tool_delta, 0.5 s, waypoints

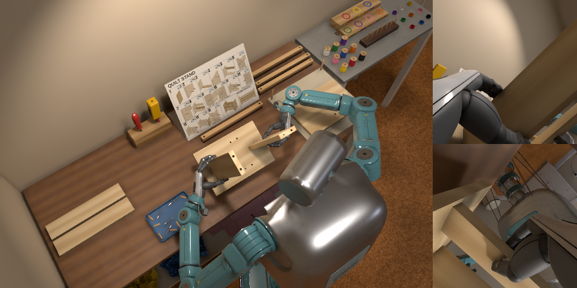R 178 1378 830, -83 0 -55, 48 49 -73, 11, tips 15 34 124, 16 60 125, 4 60 125. L -16 1376 700, 83 1 55, 48 49 -73, 84, tips 17 1 125, 20 -97 126, 3 -97 125. Base. Camera 2397, -2 86 51, 100 2 0

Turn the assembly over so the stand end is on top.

R488492500500499458489t501534483i504475489m501488494 L513493500500500544485t500452494i500531500m501516499
